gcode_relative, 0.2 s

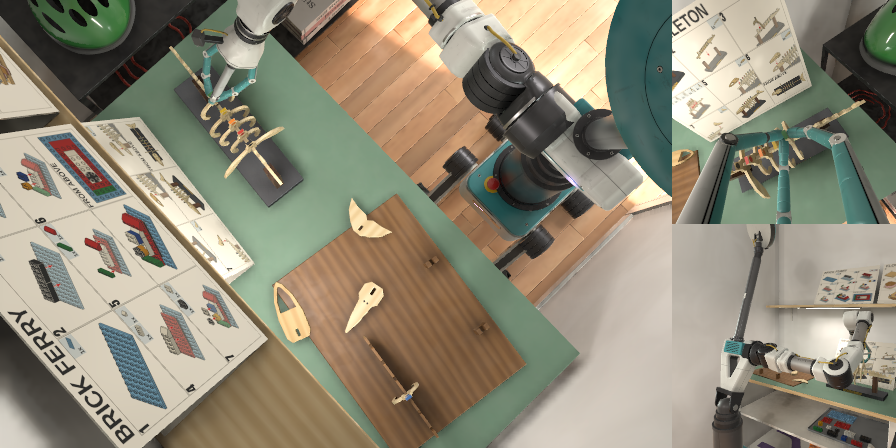R 530 -563 192, 54 -8 -84, -77 -46 -44, 3, tips 0 -6 199, 10 6 200, -6 3 199. Base. Camera 624 -103 1468, -8 -9 -99, -73 68 0

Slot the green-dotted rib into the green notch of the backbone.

G91 G1 X-0.6 Y0.2 Z-7.8 A0.0 B0.0 C0.0 S0.0
